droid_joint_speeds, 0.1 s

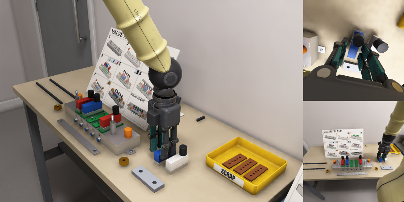R joints 147 23 -27 111 -5 -30 -23, 584 -579 52, 0 1 -100, -14 -99 -1, 36. Torso joints 606. Camera 17 -1045 570, 66 60 -45, 67 -74 0

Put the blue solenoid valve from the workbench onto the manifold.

[-0.04, 0.02, 0.01, -0.01, 0.00, 0.03, 0.00, 0.68, 0.000]
